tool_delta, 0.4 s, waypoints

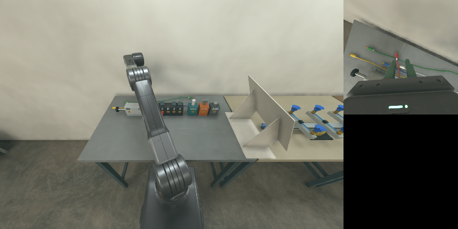R -263 510 904, -12 97 22, 87 0 49, 26. Base. Head 0 45. Camera 708, 0 71 71, 100 0 0

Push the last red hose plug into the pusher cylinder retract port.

R471472616500500502496 B500500500
